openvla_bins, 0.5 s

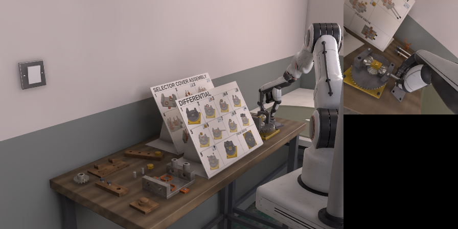R 476 -8 1784, 0 96 28, -76 -18 62, 6, tips 21 51 177, 34 79 178, 9 79 178, -14 60 80, -31 60 72. Base. Camera 1457, -2 -96 -29

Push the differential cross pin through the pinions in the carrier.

122 130 122 128 128 128 0 128 128 128 128 128 128 128 128 128 128 128 128 128 128 128 128 128 128
